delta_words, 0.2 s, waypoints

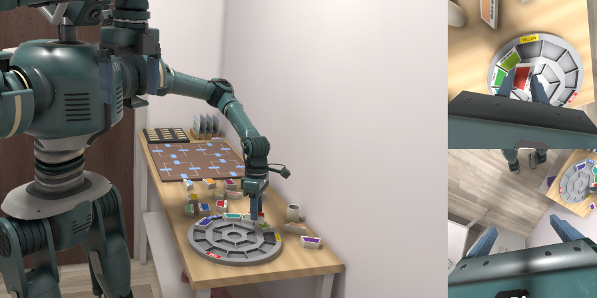R -167 180 847, 0 100 0, 55 0 84, 110. L 140 604 1218, 8 100 -4, -36 -1 -93, 33. Base. Camera 683, 2 32 95, 100 -7 0

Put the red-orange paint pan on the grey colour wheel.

R right 0 L left 23 near 56 ccw 10 close 5
